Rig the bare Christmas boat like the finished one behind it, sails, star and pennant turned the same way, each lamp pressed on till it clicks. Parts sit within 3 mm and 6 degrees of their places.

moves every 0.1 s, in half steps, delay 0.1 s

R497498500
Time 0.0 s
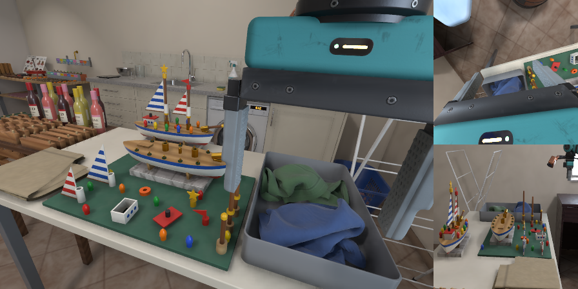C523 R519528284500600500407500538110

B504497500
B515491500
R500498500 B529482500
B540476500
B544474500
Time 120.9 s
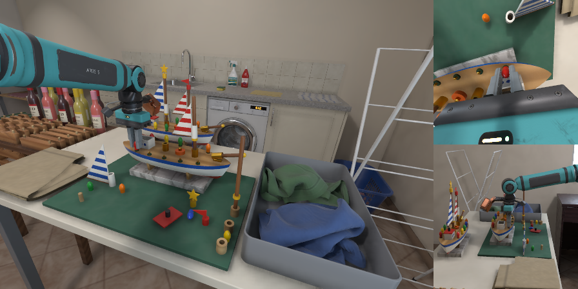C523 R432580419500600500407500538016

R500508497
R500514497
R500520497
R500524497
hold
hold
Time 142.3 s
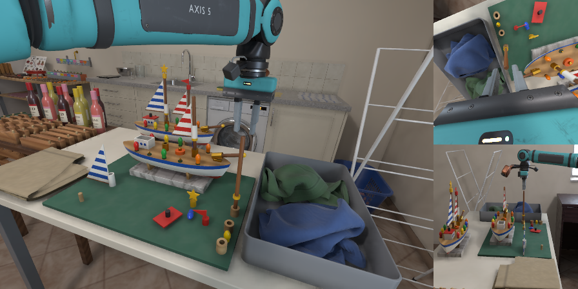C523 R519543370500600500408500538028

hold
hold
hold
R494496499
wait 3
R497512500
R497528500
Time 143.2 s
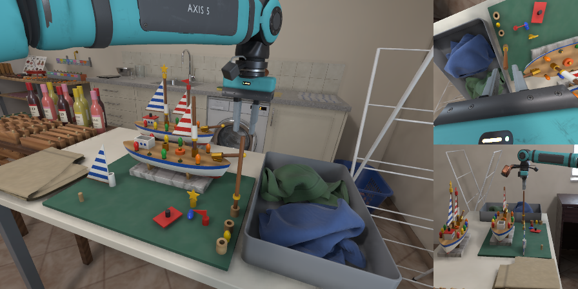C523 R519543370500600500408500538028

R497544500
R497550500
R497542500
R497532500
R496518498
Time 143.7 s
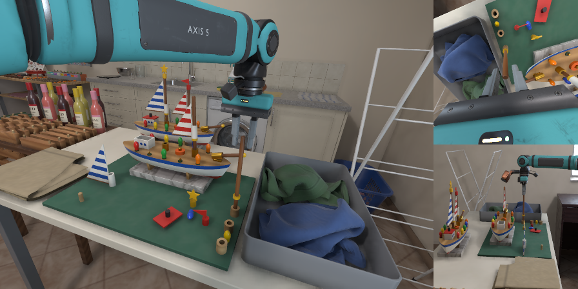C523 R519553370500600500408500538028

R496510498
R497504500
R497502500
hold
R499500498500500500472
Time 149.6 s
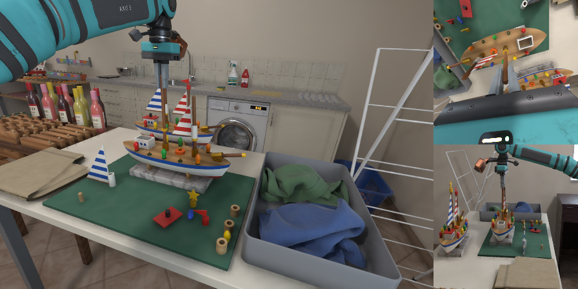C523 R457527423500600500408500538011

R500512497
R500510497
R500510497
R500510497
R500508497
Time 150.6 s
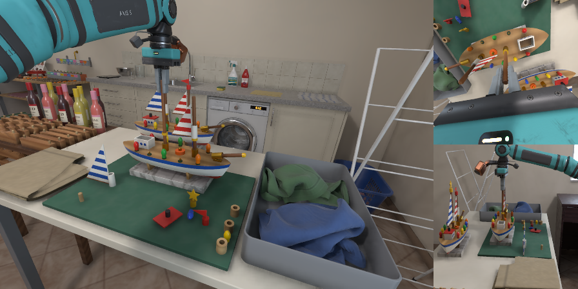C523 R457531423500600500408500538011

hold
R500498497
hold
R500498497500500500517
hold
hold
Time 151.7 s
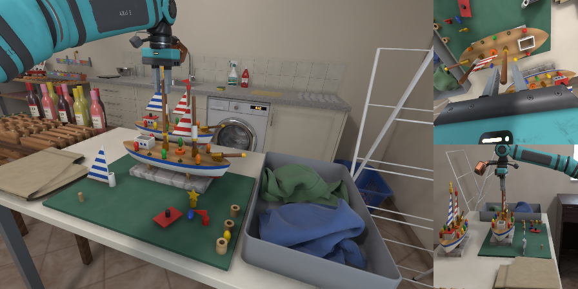C523 R457531422500600500408500538028

R500442497
R501434494
R503442478
R506460458502498499500
R522494429
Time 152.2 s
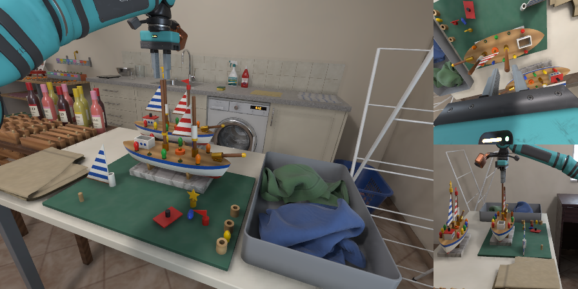C523 R458519421500600500408500538028

R539524412504496499500
R552552405504496499500
R556564404504496499500
R555574410505496496500
R558578413505494496500
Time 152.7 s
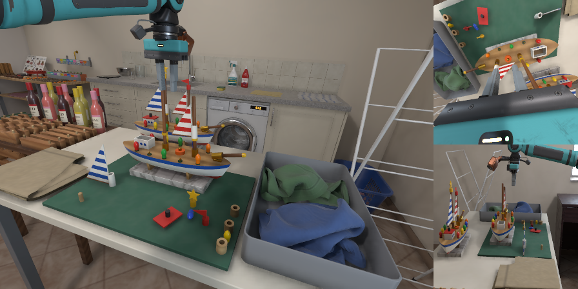C523 R467528401500600503406499535028

R557578416506494498500
R557578419506494498500
R558580420506494498500
R558582420505494496500
R558584420505494496500
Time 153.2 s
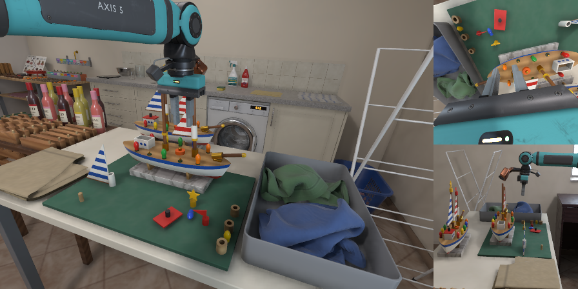C523 R481547382502600508405499531028

R558584423508494497500
R556584424506494498500
R556586424506494498500
R556586427505494496500
R556586427505494496500
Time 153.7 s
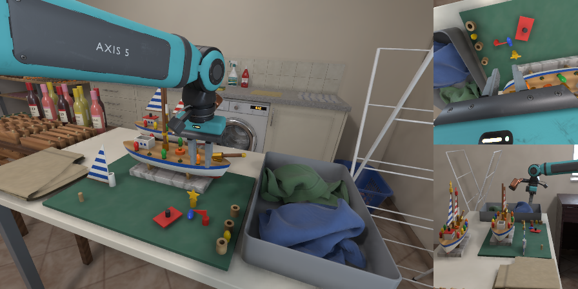C523 R495567365503599513403499526028

R557586429505496496500
R557588429504496499500
R554586435503496498500
R549580445
R536562464502498499500
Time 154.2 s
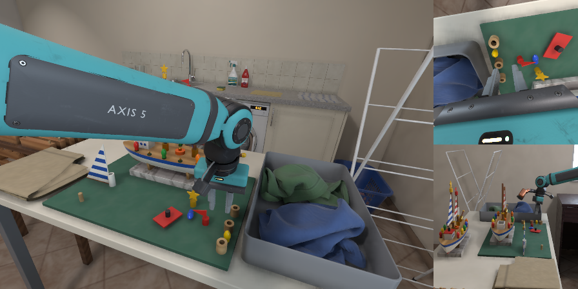C523 R508588349503599517402500522028

R522544479
R508524491
R500512497
R499504498
hold
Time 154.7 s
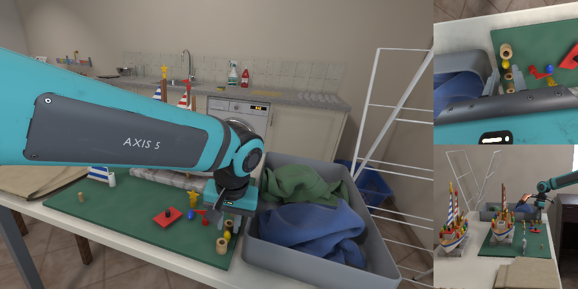C523 R512597345503598517402499522028

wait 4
R497496502
hold
hold
R497498500
hold
hold
R498514501
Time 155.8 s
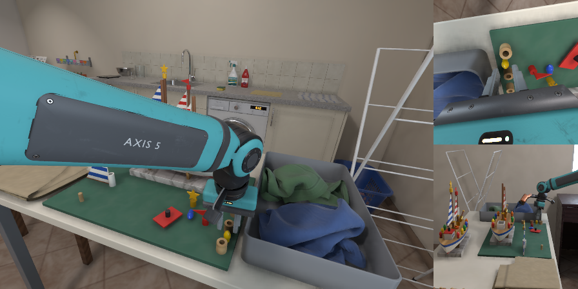C523 R512597346503598517402500522028

R497528502
R498538504
R498534501
R498524501
R497514500
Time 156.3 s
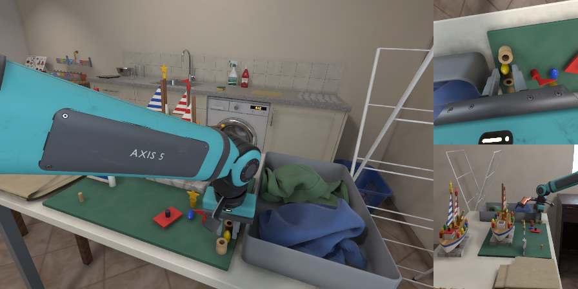C523 R512603346503599517402500522028

R497506500
R497504500
hold
hold
R499496498500500500472
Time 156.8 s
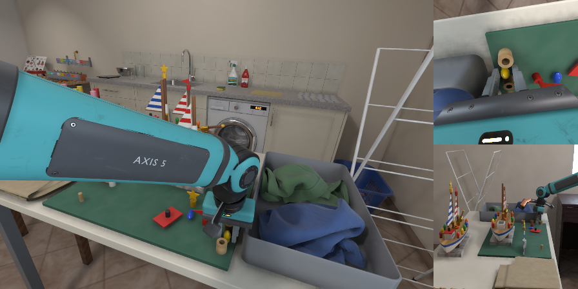C523 R512606347503598517402500522028

hold
hold
R497498500
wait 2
R496486501
R488472504
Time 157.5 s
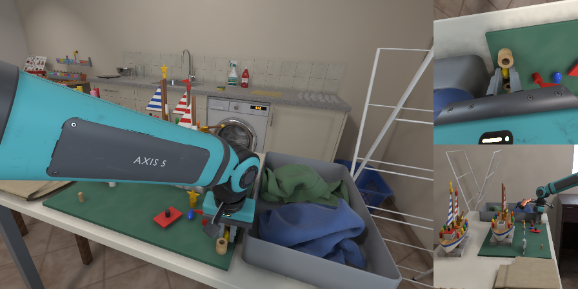C523 R512606347503599517402499522016

R465454510500498500500
R440440517500496500500
R417434526500494500500
R404432531500494500500
R398436537500494500500
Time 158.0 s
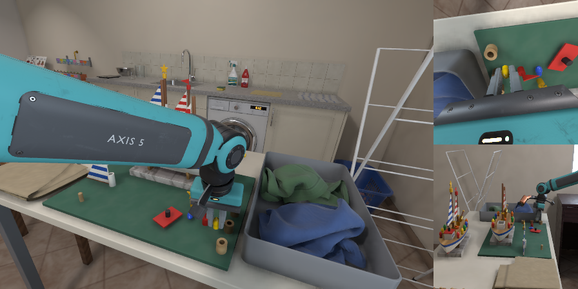C523 R503596350503599517402500520016

R398438543500492500500
R398442547501492502500
R402444552501492502500
R403444557501492502500
R405448563500490500500
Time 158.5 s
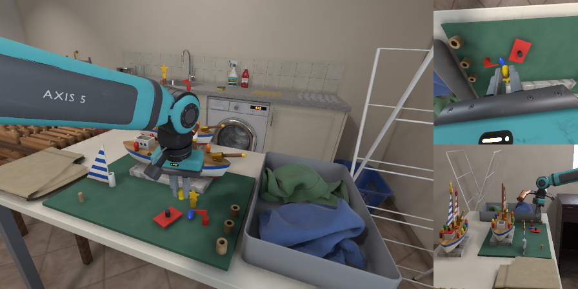C523 R480582360503599517401500514016

R406450569500490500500
R409452572501492502500
R414454578501494502500
R417458583501494502500
R422462590501494502500
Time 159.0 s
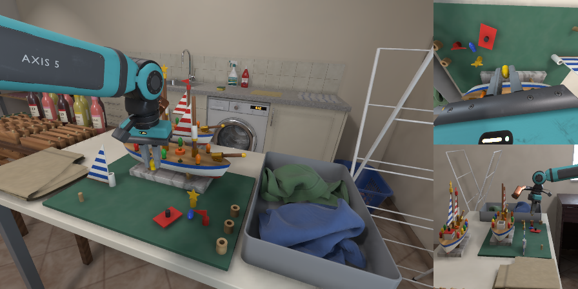C523 R458571376502599517400500507016

R428468595
R439476602
R452490607
R477514604
R497534591
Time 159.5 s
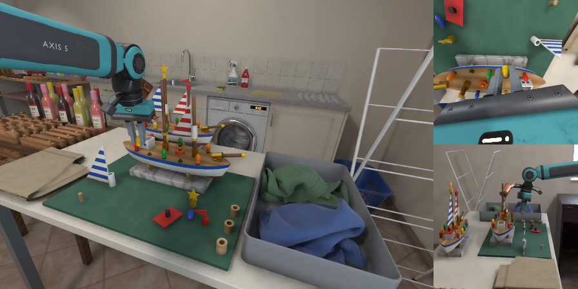C523 R443565399501599517400500505016

R518550561
R524552532
R520540507502498499500
R509524498
R502510496
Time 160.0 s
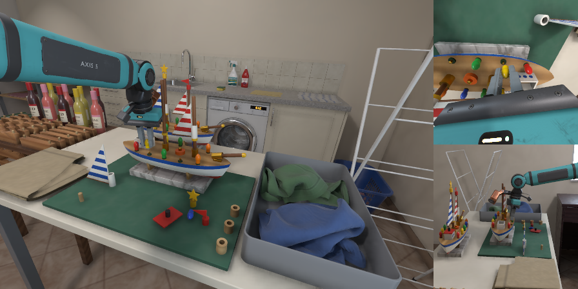C523 R445575412500599517400500505016

hold
hold
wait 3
R503498498
hold
hold
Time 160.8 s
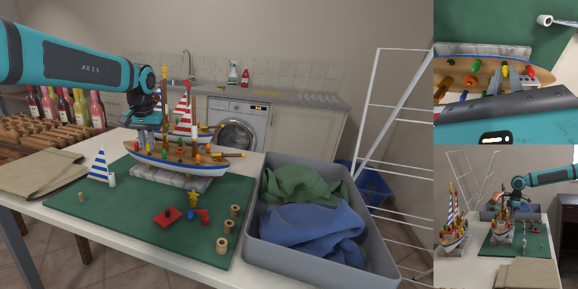C523 R445577412501599517400500504016

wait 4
R500498497
R500500497
R500504497
R499508498
R499514498
R500516497
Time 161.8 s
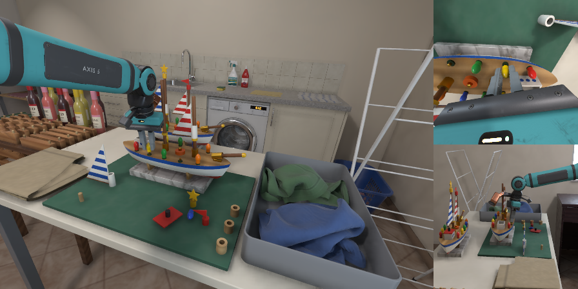C523 R446578412501598517400500504016

R500510497
hold
hold
R500508497
R500514497
R502518499
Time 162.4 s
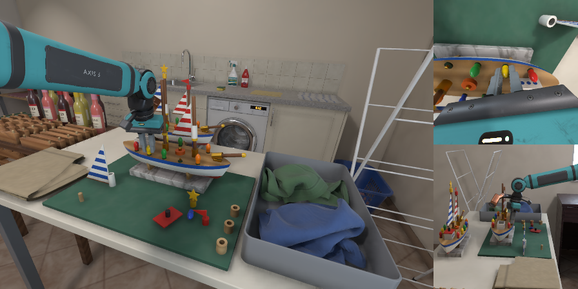C523 R446580412501598517400500504016

R500522500
R500522497
hold
hold
hold
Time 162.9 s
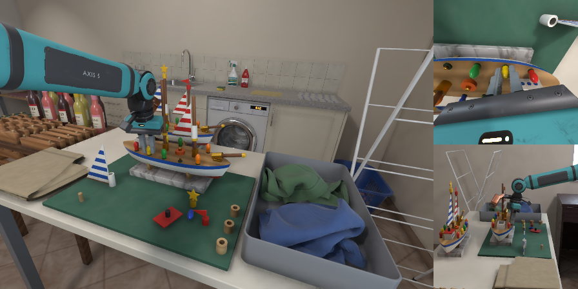C523 R446580412501598518400500504016

R499508498
R499500498498500501512
R500498497
hold
R500494497
hold
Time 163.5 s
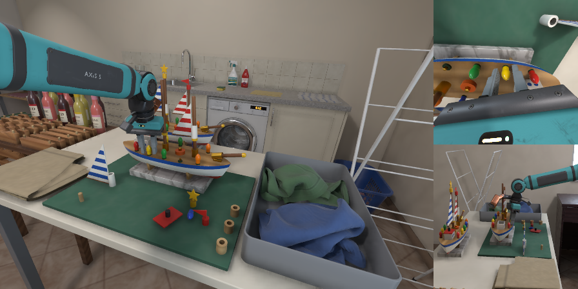C523 R446581412500598518400500504028

hold
hold
R499480496
R498466494
R496452488
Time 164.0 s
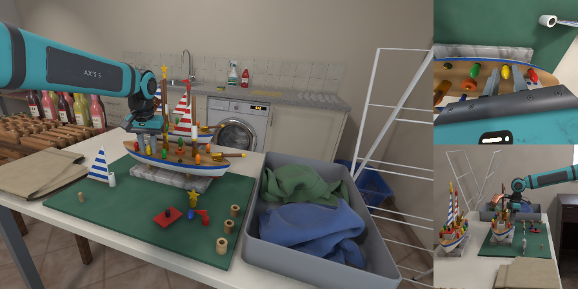C523 R446579412500598517400500504028

R493454478
R488468449502502499500
R485484419502504499497
R491504393504504499500
R504518383504504499500
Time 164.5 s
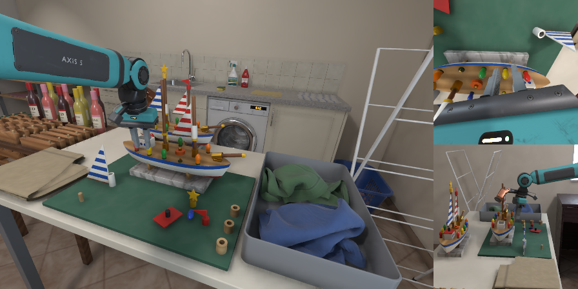C523 R443572401501598518400500505025

R521532383506504501500
R536538387504506499500
R552542395504506499500
R562544402504506499500
R573548414504506499500
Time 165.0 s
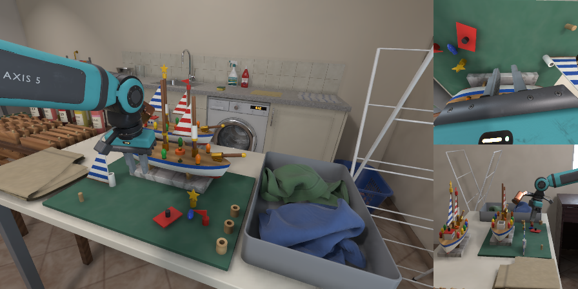C523 R450580376502597523400500509025

R583550427504506499500
R586552445
R580550461502502499500
R556544479502502499500
R531534492
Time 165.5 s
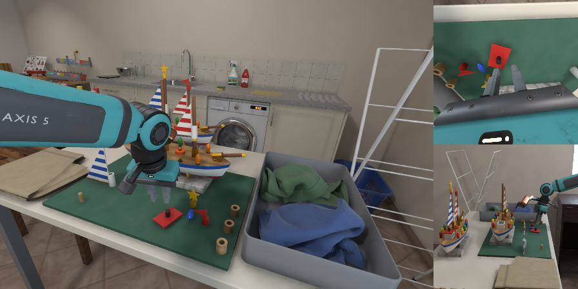C523 R469592362503597526401500512025

R510522500
R503512500
hold
hold
hold
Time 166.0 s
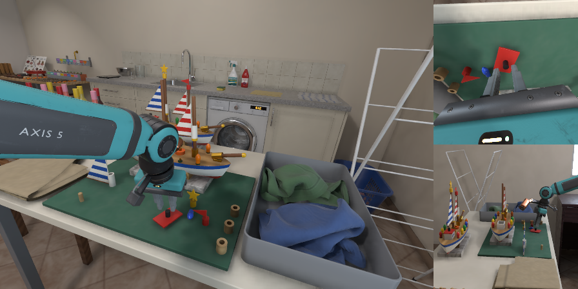C523 R472597362503597526401500513025

hold
hold
hold
R498498501
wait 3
R498510501
R498524504
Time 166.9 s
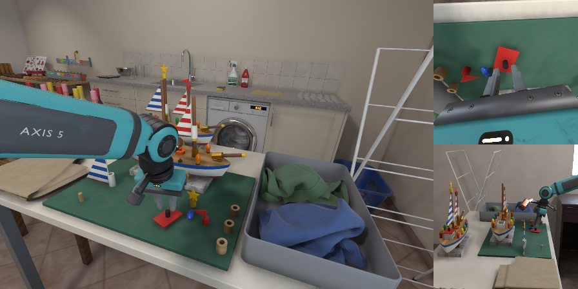C523 R471597362503597526401500513025

R498532504
R500528503
R500520500
R500512500
R500506500
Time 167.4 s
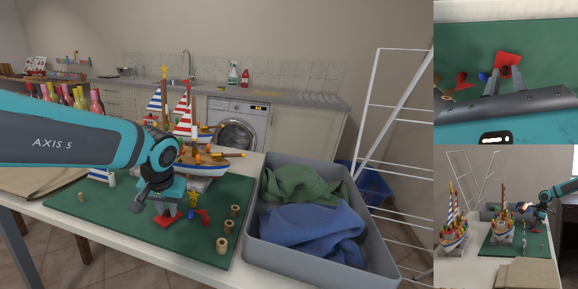C523 R471603363503597526401500513025

R499502498
hold
R499498498500500500475
hold
hold
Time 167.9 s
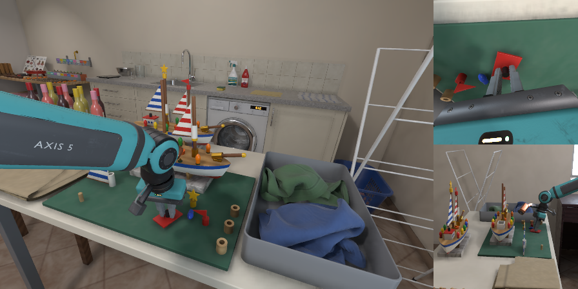C523 R471604363503597526401500513013

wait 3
R494484499500502500500
R490464503500504500500
R474432509500510500500
R460410517500518500500
R447396526500524500500
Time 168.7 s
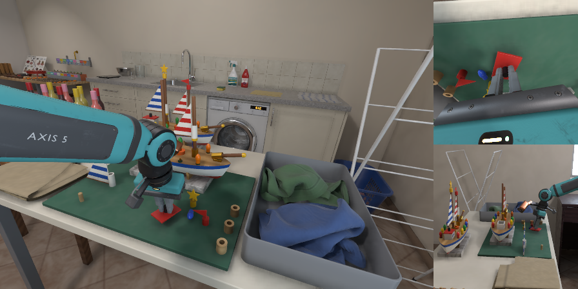C523 R470599364504597526401500516013

R443392534500528500500
R444392541500532500500
R443394547500536500500
R445396553500540500500
R445400560500540500500
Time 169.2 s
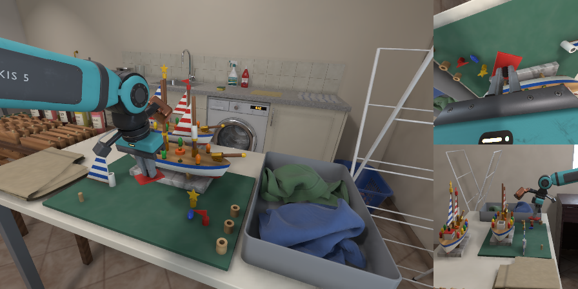C523 R457575372510597524408500539013

R447404566500542500500
R448408571500542500500
R450412577500544500500
R452420583502544499500
R456432592502544499500
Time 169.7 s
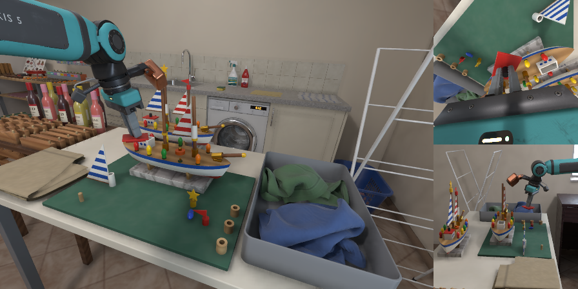C523 R445553388517597519426500567013

R460444601500542500500
R467466611500542500500
R474490616500540500500
R484528611500538500500
R496560600501536502500
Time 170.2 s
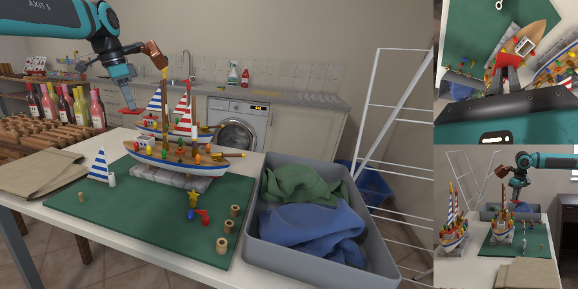C523 R436542412523597512454500589013

R505590578501532502500
R509604556502528499500
R508600528502522499500
R505584511500516500500
R504554502
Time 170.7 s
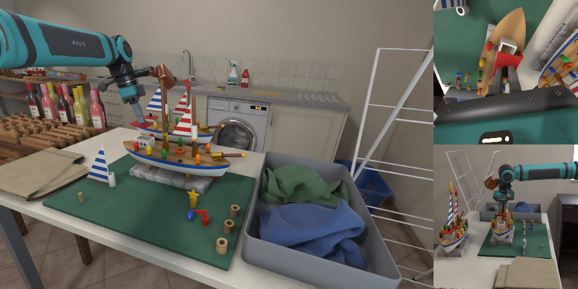C523 R436561429526596506477500597013

R502530499
R500510497
R500502497
hold
hold
